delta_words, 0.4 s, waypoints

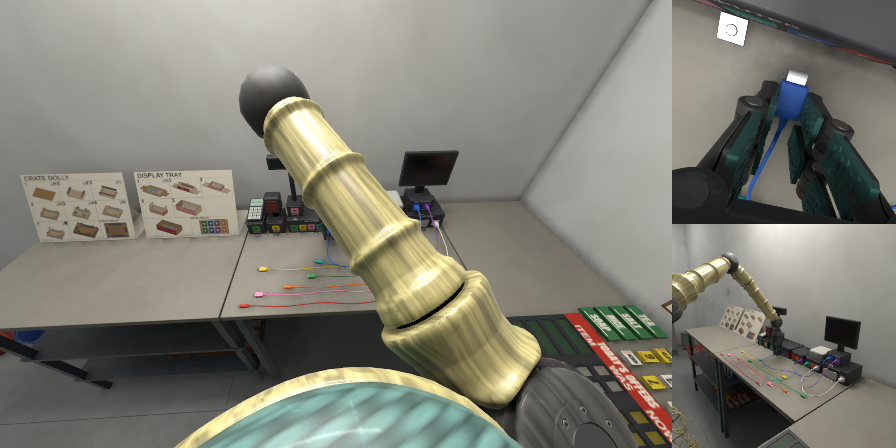R -32 711 729, 0 100 5, 100 0 6, 20. Base. Head -27 42. Camera 762, 0 67 74, 100 0 0

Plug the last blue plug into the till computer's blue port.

R down 2 away 1 tipaway 0 close 20 B500500500
